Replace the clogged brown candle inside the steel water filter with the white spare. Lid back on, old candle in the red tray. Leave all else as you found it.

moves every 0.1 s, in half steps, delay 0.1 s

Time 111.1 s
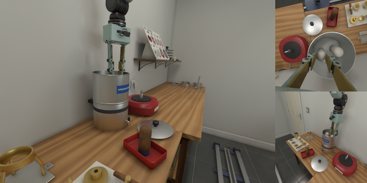C515 R471524429500600500416500446043e548368374

R500502498500582500500
R500502498500582500500
R500502498500582500500
R500502498500582500500
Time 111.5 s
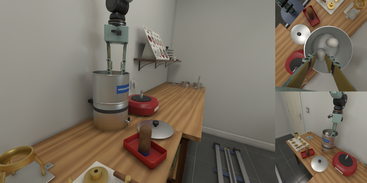C515 R471524429500600500400500497043e548368374

R500502498500582500500
R498502498500582500500
R498502498500582500500
R498502500500580500500
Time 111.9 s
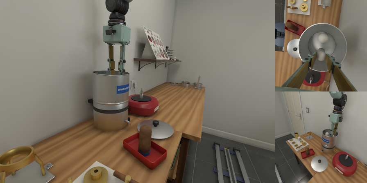C515 R471524429500600501421500562043e548368374

R500502500498570500500
R500502500498560500500
R498502500500550500500
R498502500500544500500
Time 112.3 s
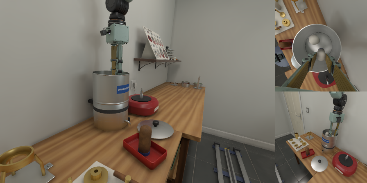C515 R471524429500600500454500589043e548368374

R498502500500542500500
R498502500500540500500
R498502500500534500500
R500502500500530502500
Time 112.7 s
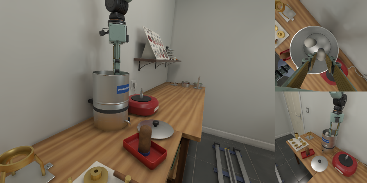C515 R471524429501600500482500598043e548369374

R500502500500524502500
R500504500
hold
hold
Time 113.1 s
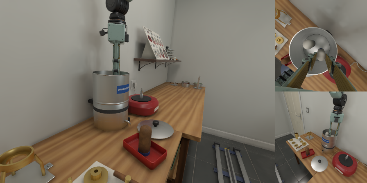C515 R471524429500600501491499600042e548368374

R500500500500500500500
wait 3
R500500500500500500511
hold
hold
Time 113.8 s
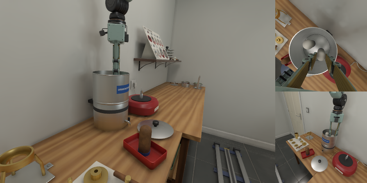C515 R471524429500600501491499600048e548368374

hold
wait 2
R500488500498502500500
R502472500498502500509
R512450501
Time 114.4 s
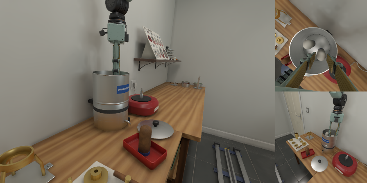C515 R471522429500600500492500600053e549367373

R528438501500496500500
R559448502502480502500
R583468503504460504500
R595486500507444505500
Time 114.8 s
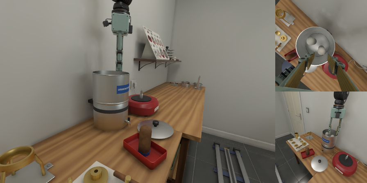C515 R477512429499600501486499599062e557360370

R590498496511432505500
R585510491512426503500
R579522487512426501500
R571532484514428498500
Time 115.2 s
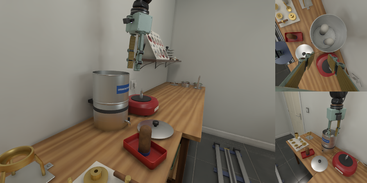C515 R497511429492599507442490581062e572350366

R564538481516428498500
R556548476516428496500
R553556472516426496500
R547568469517426494500
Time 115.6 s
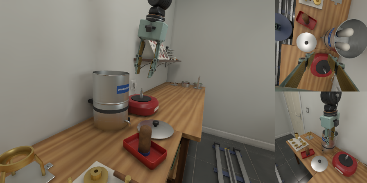C515 R511519425486598512409482537062e578346364

R542572465519428494500
R533568466517436494500
R525556473513448494500
R522548477511456495500
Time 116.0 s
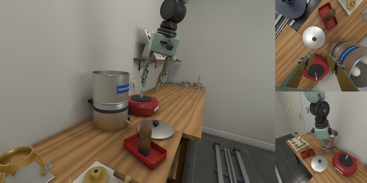C515 R520534418481597517403484484062e576348366

R522550477511458495500
R525554475513454494500
R527560473517450494500
R529566471517452494500
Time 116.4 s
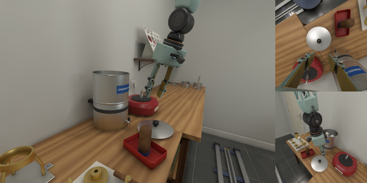C515 R525545413478595520414490451062e571352371

R533572466513460494500
R529572471510472495500
R516556482504486498500
R505532493
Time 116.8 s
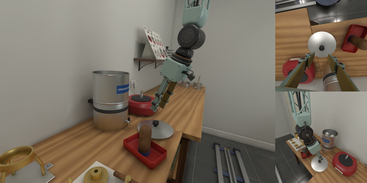C515 R531560406475594523432500426062e560363380

R500514500
R500504500
hold
hold
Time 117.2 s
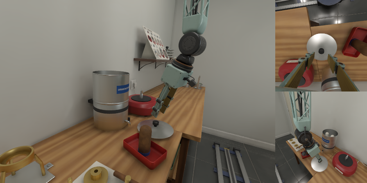C515 R531565405474594523434500425062e556367383

hold
R498512502
R496526502
R494542505
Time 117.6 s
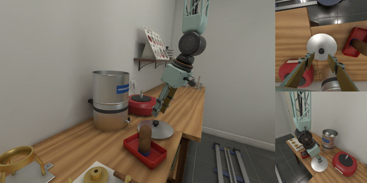C515 R531566405474594523433500425062e555370385

R494550505
R495552507
R494548505
R496536504
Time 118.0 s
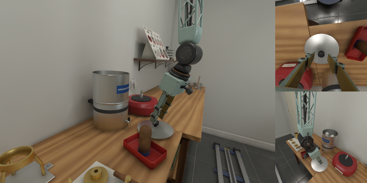C515 R530577407475594522433500425062e547380391

R496526502
R498514500
R500504500
hold
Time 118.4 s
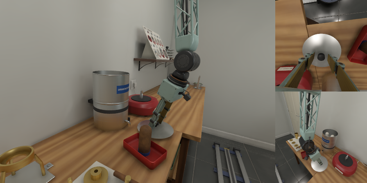C515 R529581407475594523433500425062e545384393

R500500500500500500460
R500500500
hold
hold
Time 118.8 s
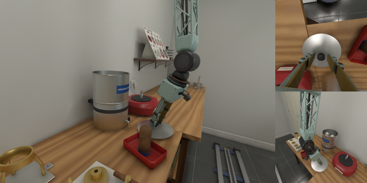C515 R529582407475594523433500425053e545384394

hold
hold
hold
hold
R500486500
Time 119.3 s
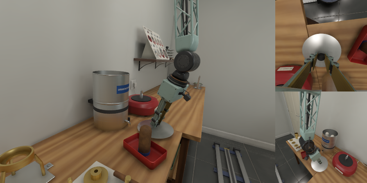C515 R530582407475594523433500425032e545384394

R500468500
R500436500
R500412500
R502396498
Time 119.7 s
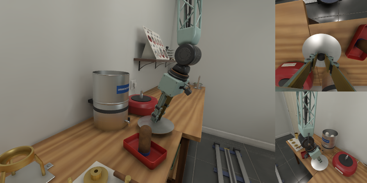C515 R530570407475594523433500425032e553372386

R500392500
R498390500
R498386500
R500386500
